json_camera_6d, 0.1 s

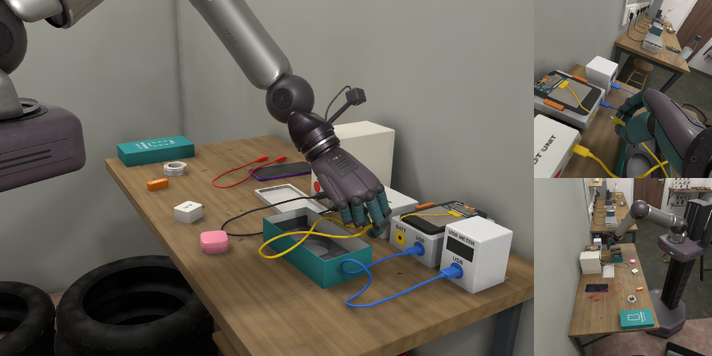R 166 74 791, 31 82 48, 47 31 -83, 7, tips 15 35 124, 24 57 125, 6 56 125, -10 43 56, -22 42 51. Base. Camera 408, 0 -94 -35
{"arm": {"position": [0.166, 0.074, 0.791], "rotation": [0.827, -0.483, 0.288, 0.470, 0.311, -0.826], "gripper": 0.007, "thumb": [0.015, 0.035, 0.124], "index": [0.024, 0.057, 0.125], "middle": [0.006, 0.056, 0.125], "ring": [-0.010, 0.043, 0.056], "little": [-0.022, 0.042, 0.051]}, "base": [0.000, 0.000, 0.000]}

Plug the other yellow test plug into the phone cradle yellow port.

{"arm": {"position": [0.174, 0.084, 0.798], "rotation": [0.827, -0.483, 0.288, 0.469, 0.308, -0.828], "gripper": 0.000, "thumb": [0.017, 0.056, 0.115], "index": [0.022, 0.047, 0.121], "middle": [0.005, 0.045, 0.119], "ring": [-0.010, 0.043, 0.055], "little": [-0.021, 0.042, 0.051]}, "base": [0.000, 0.000, 0.000]}
